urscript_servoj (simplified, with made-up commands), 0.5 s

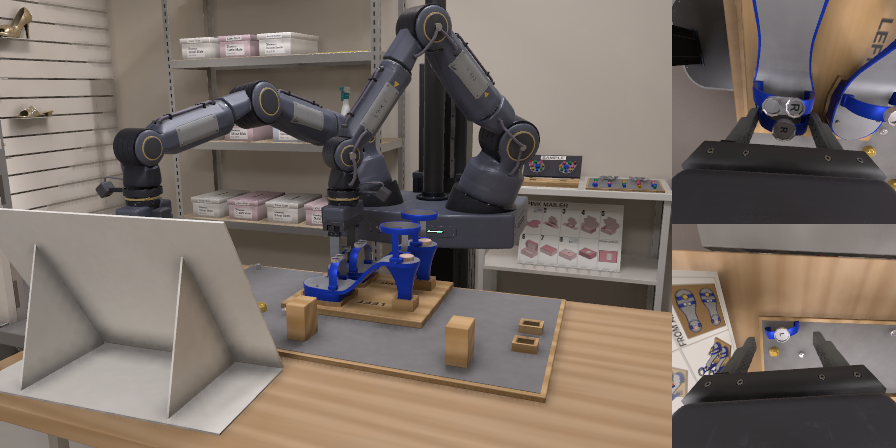R joints 9 70 -11 28 -9 78 71, 675 -352 884, 0 0 -100, -99 -12 0, 82. L joints -51 59 -17 97 -1 38 132, 385 -82 849, -1 0 -100, 100 0 -1, 73. Torso joints 530. Base. Camera 1524 409 1199, -89 -40 -22, -40 91 -2
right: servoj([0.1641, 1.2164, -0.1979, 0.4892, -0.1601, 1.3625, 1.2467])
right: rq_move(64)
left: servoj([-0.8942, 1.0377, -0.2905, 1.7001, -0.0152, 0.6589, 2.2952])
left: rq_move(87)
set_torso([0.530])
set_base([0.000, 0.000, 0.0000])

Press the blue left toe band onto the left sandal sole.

right: servoj([0.1633, 1.2196, -0.1979, 0.4876, -0.1600, 1.3613, 1.2483])
left: servoj([-0.8968, 1.0315, -0.2913, 1.7019, -0.0152, 0.6646, 2.2955])
left: rq_move(52)
set_base([0.000, 0.000, 0.0002])
